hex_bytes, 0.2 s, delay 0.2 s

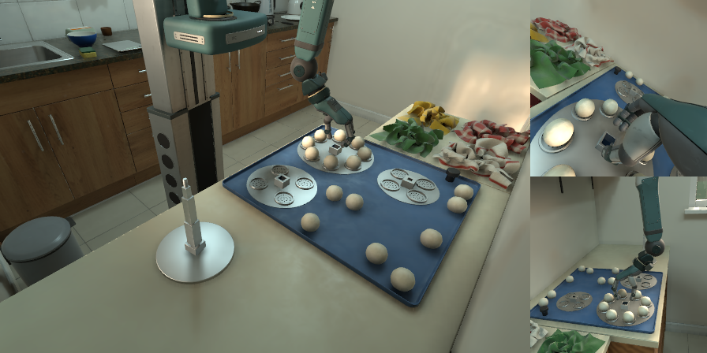R 237 438 815, 13 98 15, 74 0 -68, 39, tips 15 20 124, 21 74 125, 4 74 125. Base. Camera 494, 2 59 81, 100 -3 0

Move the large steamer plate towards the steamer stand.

7D88078B8800800800A147FE82B8008007D58008017CD7FF800800800
